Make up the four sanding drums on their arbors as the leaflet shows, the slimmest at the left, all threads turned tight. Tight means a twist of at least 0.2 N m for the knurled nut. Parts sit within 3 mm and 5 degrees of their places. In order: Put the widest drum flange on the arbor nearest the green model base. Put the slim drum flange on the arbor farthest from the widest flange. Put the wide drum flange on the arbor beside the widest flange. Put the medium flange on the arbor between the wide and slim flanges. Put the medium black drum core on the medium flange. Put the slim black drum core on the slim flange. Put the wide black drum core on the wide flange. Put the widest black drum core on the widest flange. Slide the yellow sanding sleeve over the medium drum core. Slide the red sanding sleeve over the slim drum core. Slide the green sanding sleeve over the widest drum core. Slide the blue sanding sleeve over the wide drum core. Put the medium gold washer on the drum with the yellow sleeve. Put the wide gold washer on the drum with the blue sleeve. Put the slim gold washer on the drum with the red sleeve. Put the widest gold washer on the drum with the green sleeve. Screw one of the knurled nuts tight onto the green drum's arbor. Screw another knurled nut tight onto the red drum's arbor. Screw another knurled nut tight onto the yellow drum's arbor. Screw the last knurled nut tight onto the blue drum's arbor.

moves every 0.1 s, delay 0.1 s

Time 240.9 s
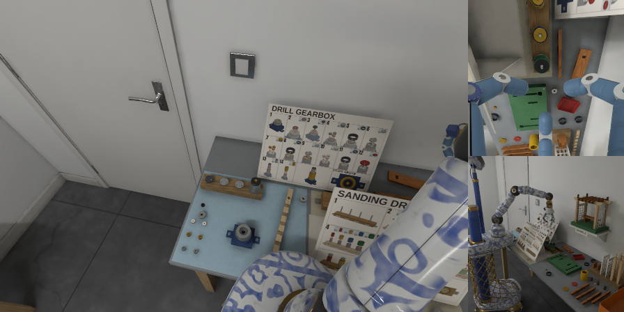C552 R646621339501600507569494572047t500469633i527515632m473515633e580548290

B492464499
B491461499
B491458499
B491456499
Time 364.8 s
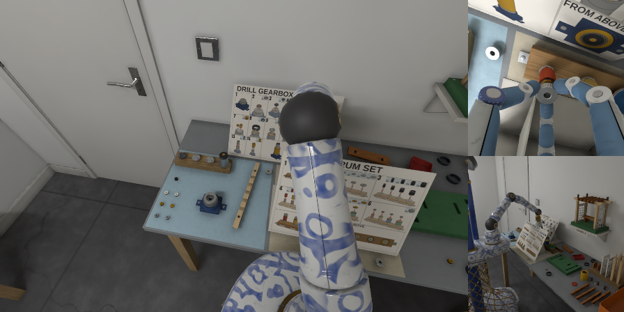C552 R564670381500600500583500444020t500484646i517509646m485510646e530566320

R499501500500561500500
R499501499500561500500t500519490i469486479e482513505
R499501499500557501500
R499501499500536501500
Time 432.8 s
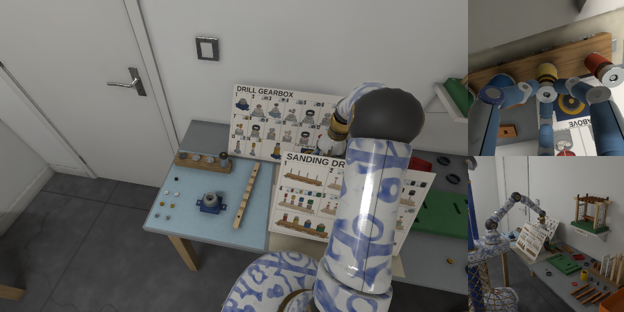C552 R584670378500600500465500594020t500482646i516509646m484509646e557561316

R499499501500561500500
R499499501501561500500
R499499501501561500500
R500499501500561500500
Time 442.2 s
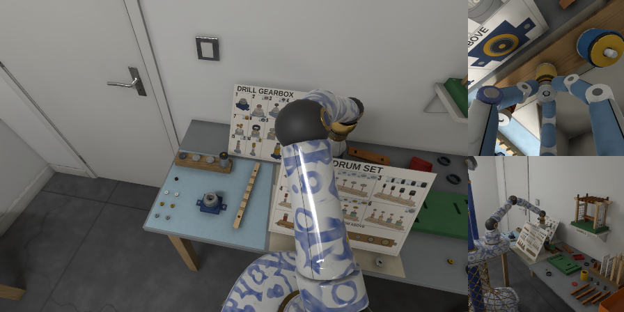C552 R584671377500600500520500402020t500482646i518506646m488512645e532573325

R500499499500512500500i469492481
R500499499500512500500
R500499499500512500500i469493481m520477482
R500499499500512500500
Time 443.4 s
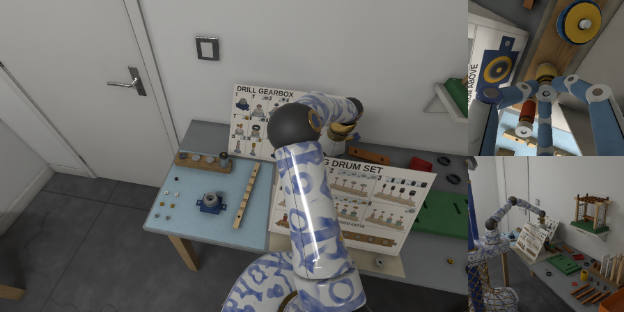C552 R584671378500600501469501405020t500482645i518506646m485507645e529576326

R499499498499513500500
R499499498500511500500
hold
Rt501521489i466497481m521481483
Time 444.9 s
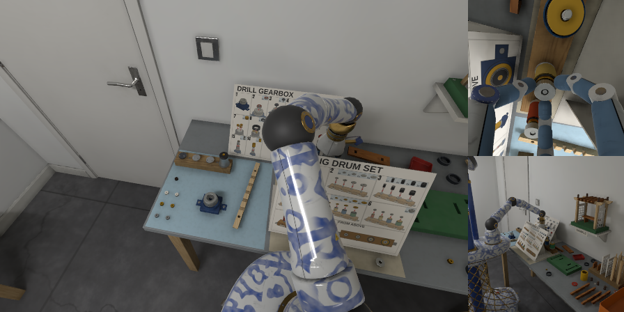C552 R583671377500600500455500411032t500475646i523509646m480510646e528577327

Rt500499500i500503500
R501500501500488500500m499501500
R501500501500466500500t500501500m499501500
R501499501500450500500
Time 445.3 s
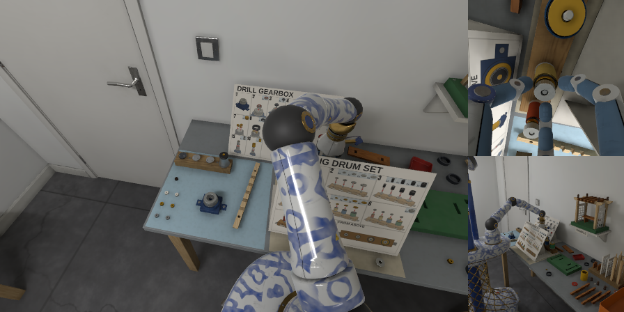C552 R584671378500600500467500406037t500473646i523513646m478512646e529576326

R501499501500445500500
R501499501500445500500e511491497
R500499500500444500500
R500499500500444500500
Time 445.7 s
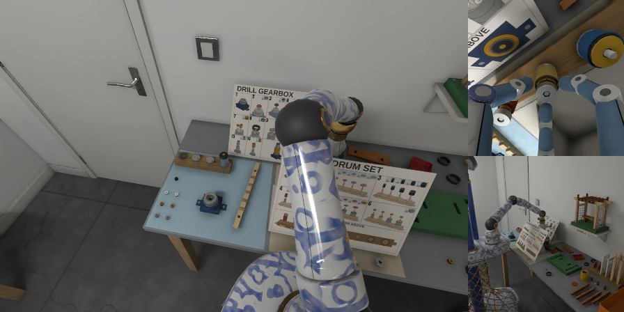C552 R584671378500600500544500410037t500474646i523513646m477513647e534572324

R500499500500445500500
R500500500500445500500
R500500500499444500500
R501499500499445500500
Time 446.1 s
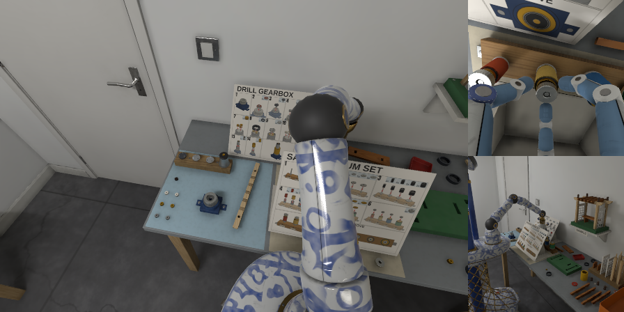C552 R584671378500600500596500471037t500474646i523513646m477513647e541567322

R501499500500444500500
R500499500500444500500
R500500500500444500500e512495495
R500500500500445500500
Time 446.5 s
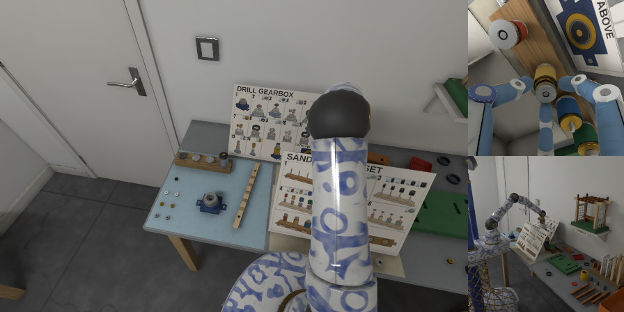C552 R584670378500600500587500550037t500474646i523513646m477513647e547564320

R500500500500444500500
R500499500500444500500
R500500500499444500500
R500500500499444500500
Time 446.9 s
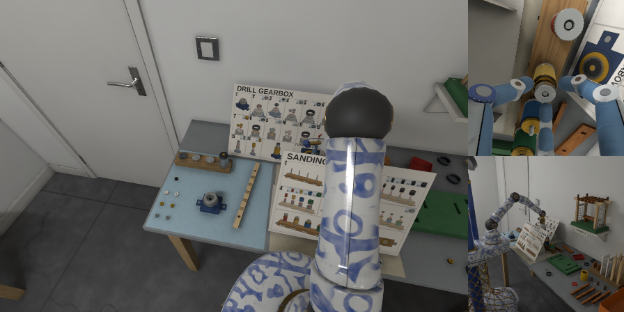C552 R584670378500600500523500597037t500474646i523513646m477513647e553562318

R501499500500445500500
R501499500500445500500
R500500500500444500500
R500500500500444500500
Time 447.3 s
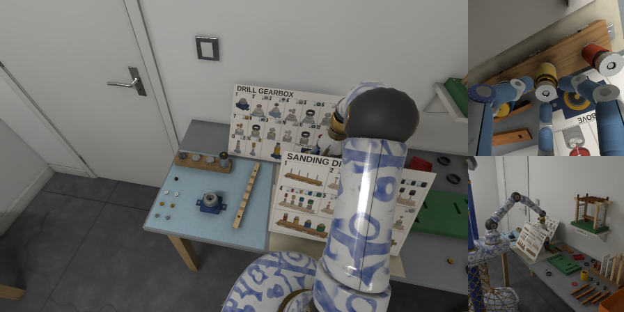C552 R584670378500600500444500583037t500474646i523513646m477513647e560561316

R500500499500445500500e512499496
R500500499500457499500
R499500500500478499500
hold
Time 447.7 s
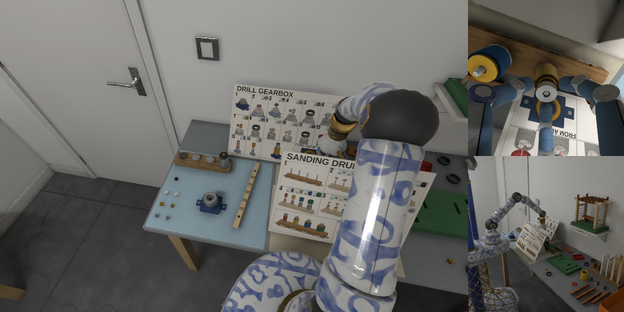C552 R584670378500600500404500529037t500474646i523513646m477513647e564561314

hold
Rt500502500i498499500m502499500
Rt500504500i496498500m504498500
Rm504498500
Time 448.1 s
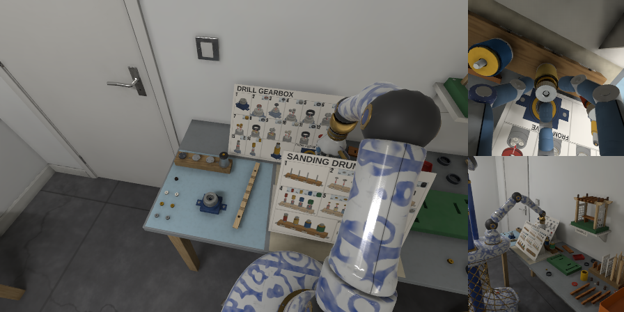C552 R584670378500600500404500528033t500476646i521512646m479512647e564561314

Rt500504500i496498500m504498500
Rt500504500i496498500m504498500
Rt500504500i496498500m504498500
Rt500502500i499499500m504497500
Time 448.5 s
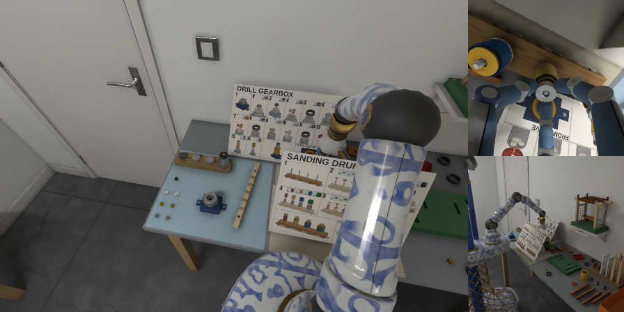C552 R584670378500600500404500528025t500480647i518511647m483510647e564561314

Rt500503499i495497498m505497498
Rt500512494i484490491m516491491
Rt500517492i478487487m521488487
R501500500500503500500t500516492
R500499500500519501500i480489488m519489488
R500499500500537501500
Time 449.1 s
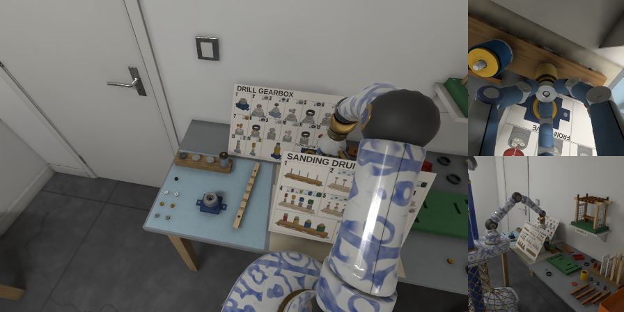C552 R584670378500600500407500538021t500481646i517509646m485510646e563561315

R500499500500546500500
R499499499500545500500t500517491i475490485m518484487
R500499500500529500500t500515493i477495488m514482489
Rt500517491i473497487m514478487
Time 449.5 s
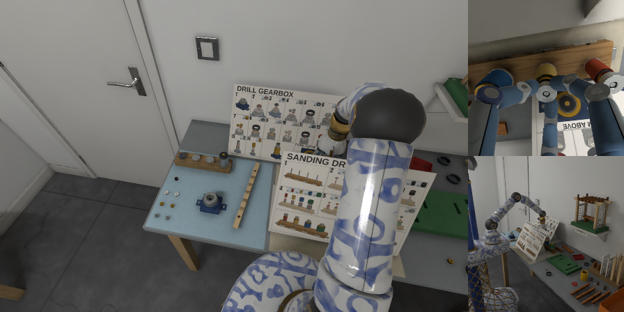C552 R584671378500600500443500582021t500482646i518502645m490515645e559561316

Rt500519490i471498486m516474485
Rt500522488i469497483m518472482
R500499501501501500500i469498483m517471482
R500499502501505500500i469499483m517470481
R500498502500509500500i469501483m517469481
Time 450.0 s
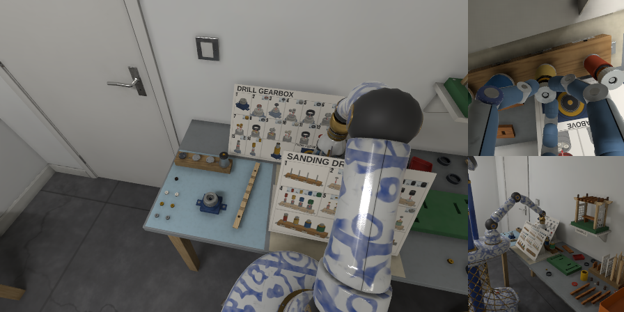C552 R583671378500600500445500584020t500482646i517502645m489515645e559561316

R500498503500512500500
R500499503500512500500t501522488i469503484m516467481
R501499502501512500500t501522488i469504484m515466480
R502499502501513500500
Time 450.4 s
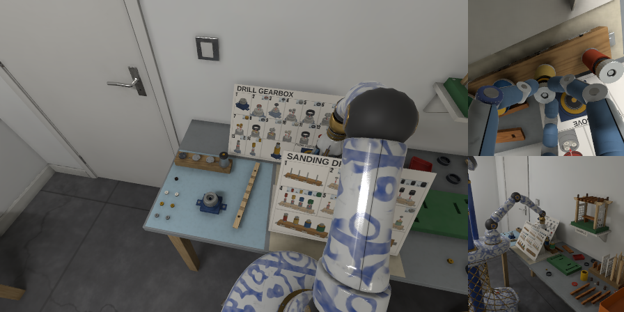C552 R583671378500600500459500591019t500480646i515505645m490514645e557561317

R503499502501513500500t501523487i474500486m514466480
R503499501500513500500t501524486i482493489
R501499499500512500500t501523488i496482494m512475486
R496499501501511500500t501522488m516491489
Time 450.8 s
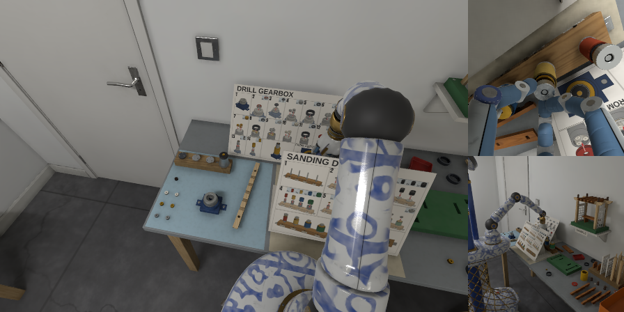C552 R584671378500600499477501597012t500484644i491507633m491489637e556562317

R497498504501511500500t500518490m518507493
R497498504500512500500t500520490i498494498m520506493
R497499504500512500500t500521489i496493497m520504492
R496499505501512500500t500523488i493491495m522502490
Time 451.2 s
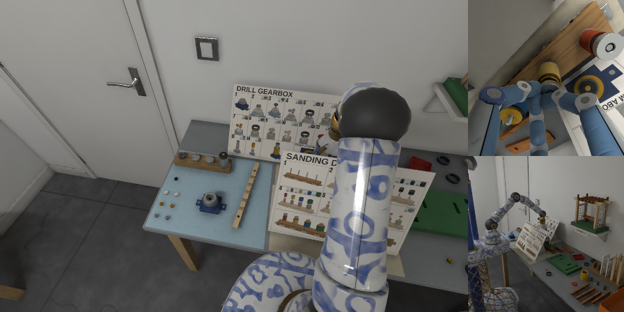C552 R584671378500600499494501600007t500485645i495502635m492490638e555562318

R495499505501511501500t500525487i492490494m523501489
R495500505501510501500i492490494
R495501505501506500500i492490493m524501488
R495501506t500525485i492490492m524501487
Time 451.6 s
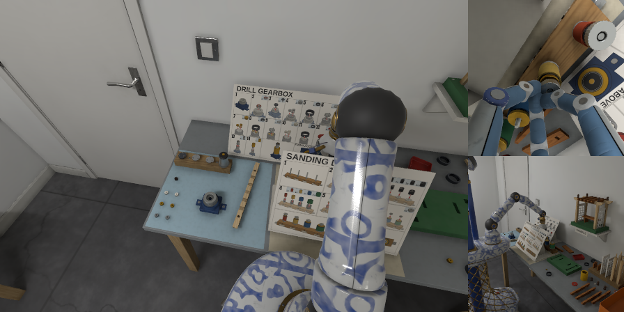C552 R585670378500600500510500600007t500485647i494501637m492490640e554562318

R495501506
R495501506500500501500t500526484i491490491m525501486
hold
Rt500526485
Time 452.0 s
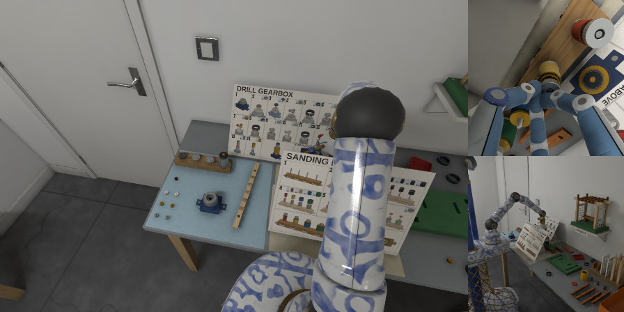C552 R585670377500600499511501599007t500485647i494501637m492490640e554562318

Ri491491492m523499486
Rt500517490i499496498m516503492
Rt500501496i515506506m500512501
Rt500490499i525511509m486520506
Rt500489500i526512510m484521507
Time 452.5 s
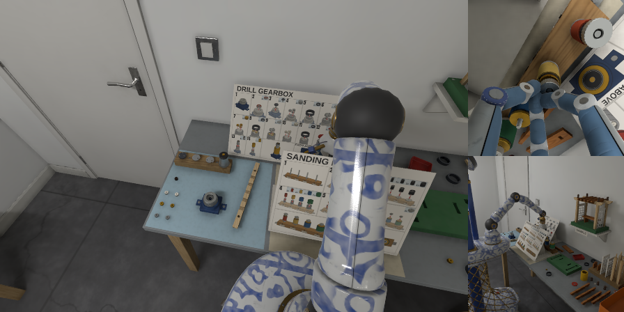C552 R584670378500600499511501599008t500482646i498503637m489491640e554562318

Rt500489500i530513510m484523507
Rt500495500i529512508m489516503
Rt500499500i531514509m498506501
Ri530514509m502501500
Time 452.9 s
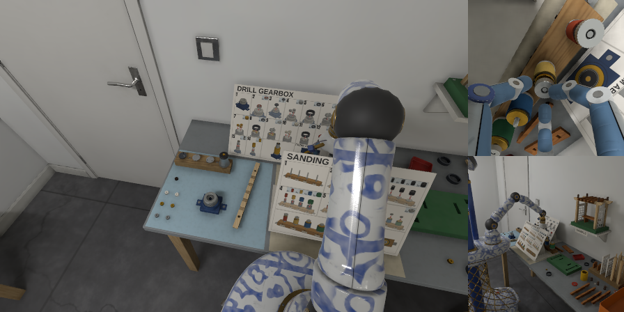C552 R584669379500600500511500599033t500472646i513508640m474515647e554562318

Ri529515509
Rt500501500i510505503
Ri491496499
Ri485493498
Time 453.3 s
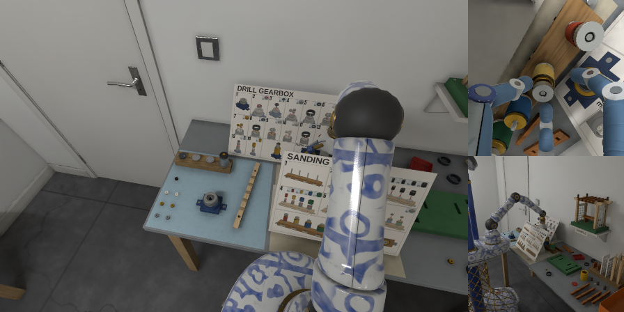C552 R584670378500600500511500599047t500473646i535518649m477514647e554562318

R500498500i495499498m501499500
R500491500t500499500i495498499m499500500
R500480499m499500500
R500465499
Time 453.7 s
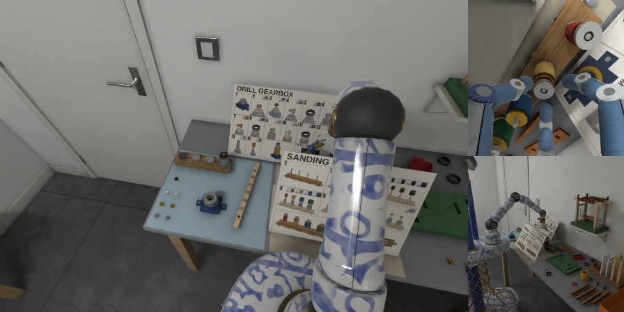C552 R584666378500600500511500599040t500473646i526515647m476513647e553561316

R500453499
R501447498500501500500e493482483
R501445496
R502446492
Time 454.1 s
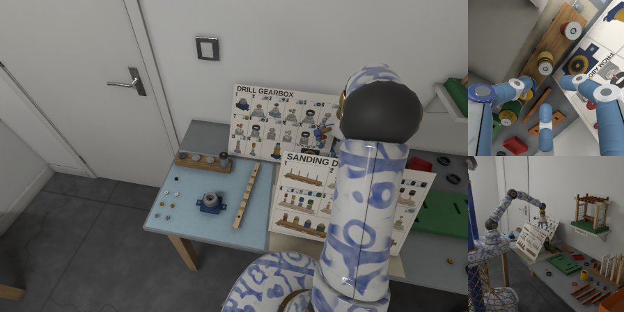C552 R584646377500600501512499599040t500472647i524514647m476514647e551553309

R504446487
R508452476499501500500
R511459467
R513467458
